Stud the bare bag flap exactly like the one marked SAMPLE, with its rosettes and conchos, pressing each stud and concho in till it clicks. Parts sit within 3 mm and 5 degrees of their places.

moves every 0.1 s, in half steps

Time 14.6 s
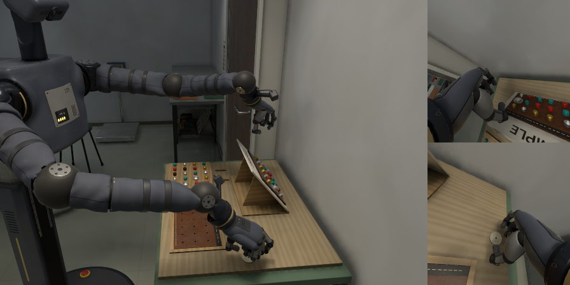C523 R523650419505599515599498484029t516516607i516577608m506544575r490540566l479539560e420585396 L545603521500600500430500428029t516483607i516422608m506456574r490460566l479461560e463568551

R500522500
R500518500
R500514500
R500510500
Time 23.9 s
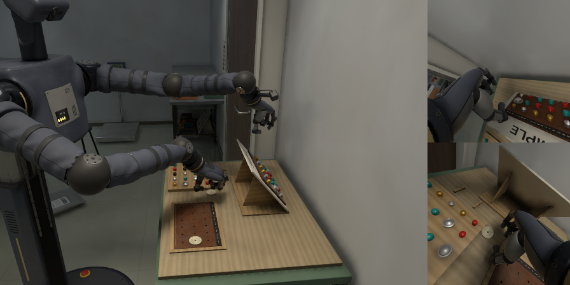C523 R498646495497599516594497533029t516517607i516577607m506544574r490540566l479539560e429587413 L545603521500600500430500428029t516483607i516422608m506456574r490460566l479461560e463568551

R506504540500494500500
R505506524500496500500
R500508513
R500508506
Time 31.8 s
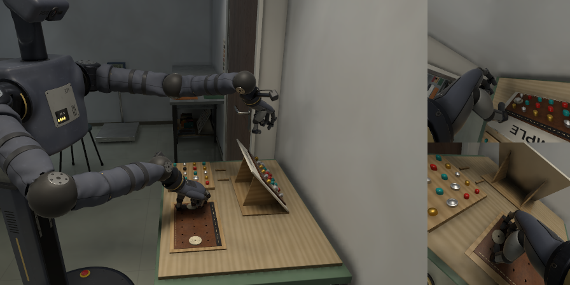C523 R483653476497599515594498535027t516518607i516575608m506545564r490541557l478541551e417589395 L545603521500600500430500428029t516483607i516422608m506456574r490460566l479461560e463568551

Rt499495500m500498507r500499506l500499504
Rm500499507r500499504l501498504
Rm500500505r500500503l501499504
Rr500500502l501499504
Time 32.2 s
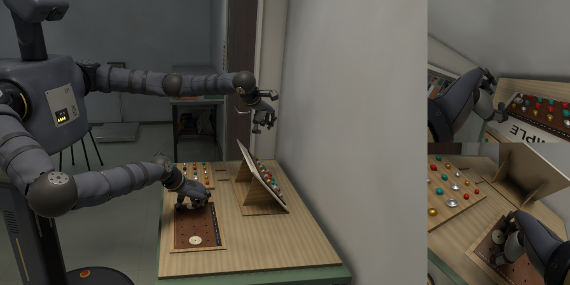C523 R483652476497599515594498535029t515516607i516577608m506543572r490540562l479539556e417589395 L545603521500600500430500428029t516483607i516422608m506456574r490460566l479461560e463568551

Rt501499500r500500502
Rm500500501r500500502
Rt501499499r500500502
R500496500r500500502 L497500499500502500500
R500488500 L491500499500508500500e501498521
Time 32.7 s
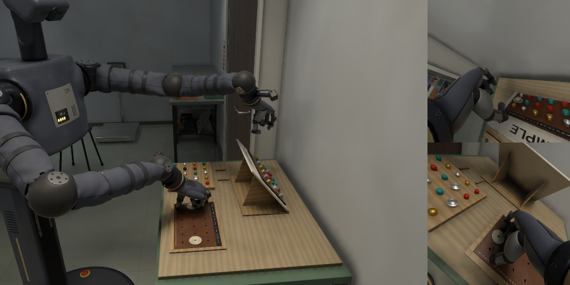C523 R483652476496599515594498535029t516516607i516577608m506543574r490540566l479539559e417589395 L544603521500600500429500429029t516483607i516422608m506456574r490460566l479461560e463568552

R502474499500502500500t500501499 L480500497500516500500e498506541
R502458495500504500500 L464498494498524501500
R506448487497508499500t500501500 L443500491498530501500
R512448474496512500500 L423500488500536500500
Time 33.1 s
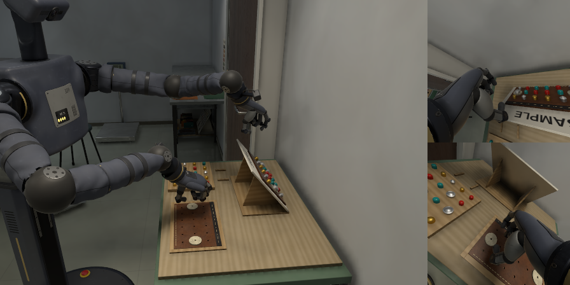C523 R484643474498599514595498531028t516517607i516577608m506543574r490540566l479539559e417585393 L535603520501600500417501444029t516483607i516422608m506456574r490460566l479461560e462571563

R518448461496514500500 L408500483501538502500
R524448449496518501500 L398500482501538502500
R530444436496518501500 L391500481501538502500e478520561
R533440428494518500500 L388502479499538503500e479516553
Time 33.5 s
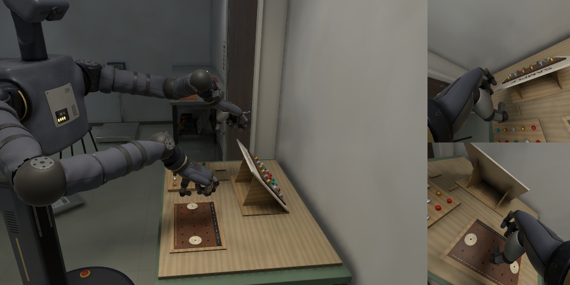C523 R490631462499599512598499518028t516517607i516577608m506543574r490540566l479539559e416578389 L513603516501600501405501470029t516483607i516422608m506456574r490460566l479461560e458577578

R536438423494518500500 L391514481499538503500e477518549
R537438422494518500500 L397534480501538502500e476522545
R537438422494518500500 L410558482501540502500e472532540
R537440422494518502500 L427580486499540503500e466540540
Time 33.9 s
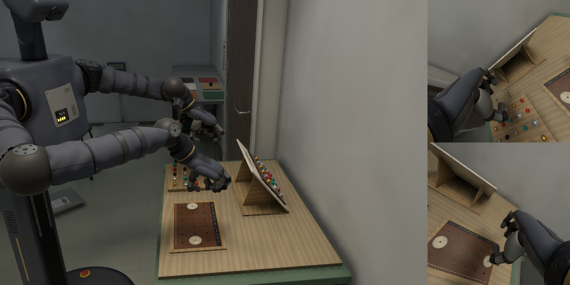C523 R497618444500600507600500505028t516517607i516577608m506543574r490540566l479539559e414570384 L491612512501600500400501499029t516483607i516422608m506456574r490460566l479461560e453582588

R537440422496520501500 L438594489499538503500e463540539
R536438423496520500500 L443596491499538503500
R536438423494518500500 L450590491501536502500
R536438423494518500500 L457580492500530500500
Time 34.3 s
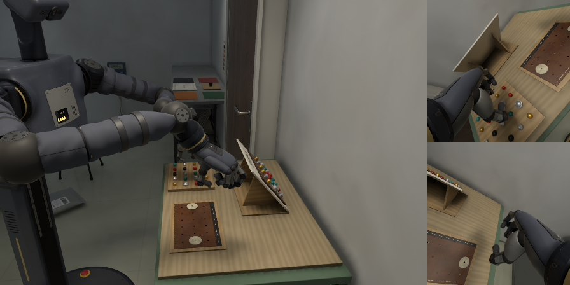C523 R505604427500600504600500490028t516517607i516577608m506543574r490540566l479539559e413563383 L480632510500600501404500526029t516483607i516422608m506456574r490460566l479461560e445591596

R535444427494516500500 L466564493498524501500
R530452436494514500500 L475548496498516501500
R523462451496512500500 L487534499500508500500
R515472467497508499500 L494522500
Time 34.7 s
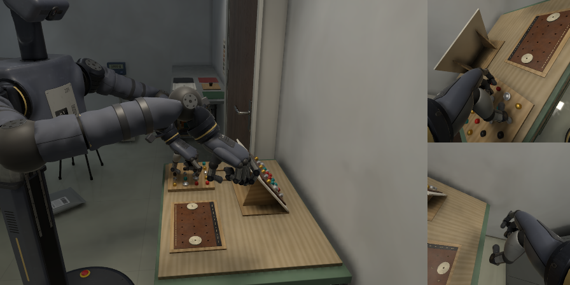C523 R511595414500600501598500480028t516517607i516577608m506543574r490540566l479539559e414557384 L475642510500600501407500536029t516483607i516422608m506456574r490460566l479461560e441595599

R509482479498504501500 L497514499
R507490489 L499510498
L500508500
hold
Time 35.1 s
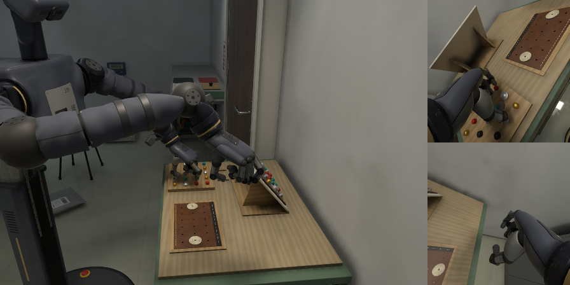C523 R512593412499600500598501479028t516517607i516577608m506543574r490540566l479539559e415556385 L475644509500600500407500536029t516483607i516422608m506456574r490460566l479461560e440596599

L498502501
hold
L500500500
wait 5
L497502499t500495500i500505500
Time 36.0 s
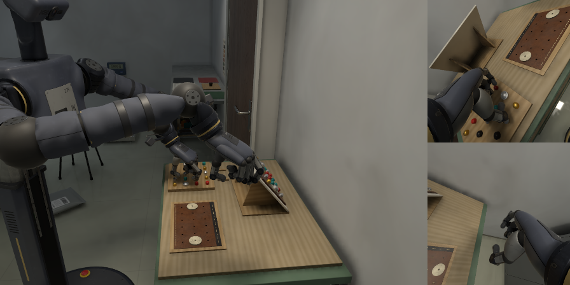C523 R512593412499600500598500479028t516517607i516577608m506543574r490540566l479539559e415556385 L475644509500600500407500536029t516483607i516422608m506456574r490460566l479461560e440596599

L497504499
L497506499i501505500
L498506501t501497500i501504500
L500506500
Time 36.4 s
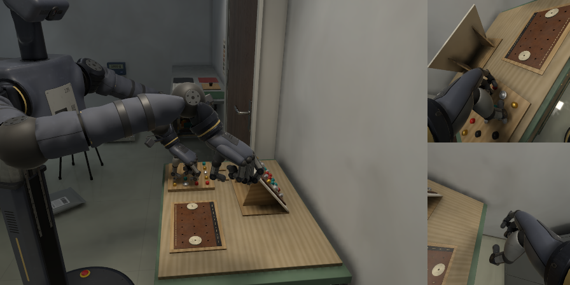C523 R512593412499600500598501479028t516517607i516577608m506543574r490540566l479539559e415556385 L474645509500600500407500536021t516478607i517429608m506456574r490460566l479461560e440597599

L500506500
L500508500t500501500
L500512500t500500499i500503499r500500499l500500499
L500514500t500499500i499500500r500499500
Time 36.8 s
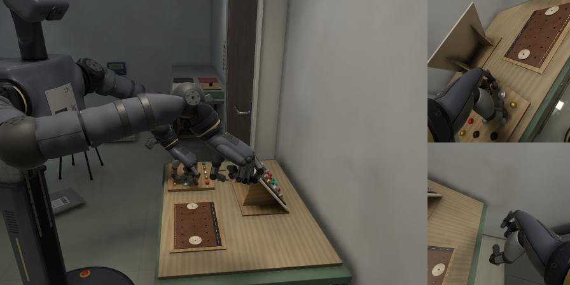C523 R512593412499600500598500479028t516517607i516577608m506543574r490540566l479539559e415556385 L475647509500600500407500536019t517477607i517431608m506456574r490460566l478461560e439598599

L500516500e500500500
L498518501l501500500
L500516500i500499500
Lr500501500
